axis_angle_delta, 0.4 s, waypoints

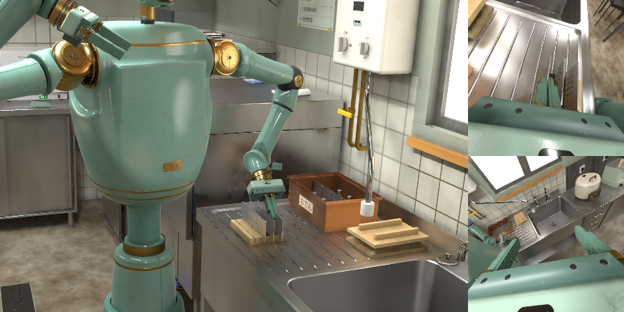R 313 -254 1518, 51 70 -51, 79 -61 -4, 110. L 171 370 962, 71 -24 -67, -31 -95 2, 1. Base. Camera 1472 -931 1656, -73 63 -26, 64 76 4

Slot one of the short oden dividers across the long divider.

right position: 0.0 0.0 0.0
left position: -0.1 0.8 4.9; rotation: -0.01 0.07 1.00 2.0; gripper: 0.0
base: 0.0 0.0 0.0
